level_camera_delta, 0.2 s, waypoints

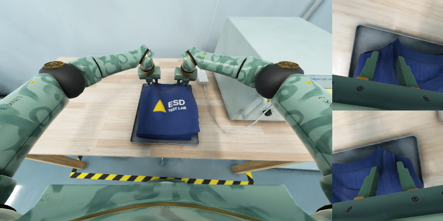R 95 456 507, -6 95 31, 100 6 -2, 36. L -80 455 516, 6 95 31, 100 -5 -3, 36. Base. Head 0 56. Camera 535, 0 82 57, 100 0 0

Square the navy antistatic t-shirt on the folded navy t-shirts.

R499485498 L500486498 B500500500
